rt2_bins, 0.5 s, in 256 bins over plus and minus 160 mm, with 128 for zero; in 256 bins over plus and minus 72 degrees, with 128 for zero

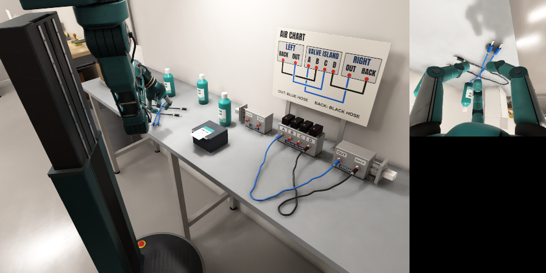R 132 412 980, 3 43 -90, -93 34 14, 36, tips 0 -26 153, 23 13 152, -23 13 153. Base. Camera 288 -788 1575, 3 83 -55, 99 -8 -7

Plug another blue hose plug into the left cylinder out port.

0 94 163 91 86 133 142 193 128 128 128 128 128 128 128 128 128 128 128 128
